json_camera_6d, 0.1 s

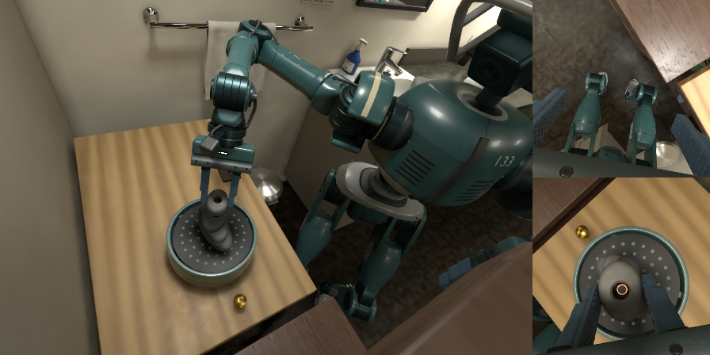R -99 43 526, -19 90 39, -98 -15 -13, 43. L 347 189 413, -20 65 73, -93 -37 7, 110. Base. Camera 640, 20 -65 -73
{"right": {"position": [-0.099, 0.043, 0.526], "rotation": [0.064, 0.403, -0.913, -0.980, -0.148, -0.134], "gripper": 0.043}, "left": {"position": [0.347, 0.189, 0.413], "rotation": [-0.321, 0.664, -0.676, -0.925, -0.373, 0.073], "gripper": 0.110}, "base": [0.000, 0.000, 0.000]}

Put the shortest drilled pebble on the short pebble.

{"right": {"position": [-0.101, 0.051, 0.536], "rotation": [0.064, 0.402, -0.913, -0.980, -0.149, -0.135], "gripper": 0.033}, "left": {"position": [0.347, 0.189, 0.413], "rotation": [-0.321, 0.664, -0.675, -0.925, -0.373, 0.073], "gripper": 0.110}, "base": [0.000, 0.000, 0.000]}
